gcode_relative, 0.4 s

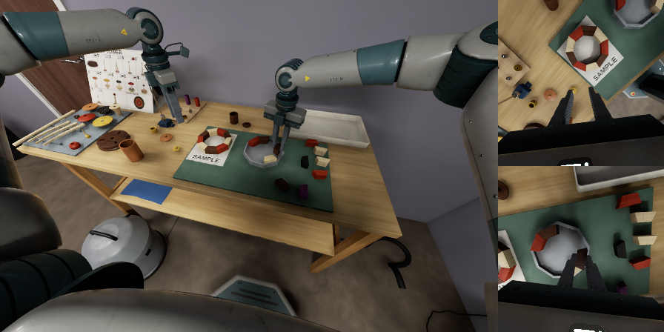R 634 5 79, 0 0 -100, -35 -94 0, 23. L 610 390 174, -1 -1 -100, -65 -76 1, 39. Camera 133 18 519, 64 13 -75, 21 -98 0

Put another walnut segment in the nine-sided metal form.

T1 G91 G1 X-4.1 Y-0.1 Z-22.4 A0.0 B0.0 C0.0 S0.0
T2 G91 G1 X0.1 Y-0.1 Z0.0
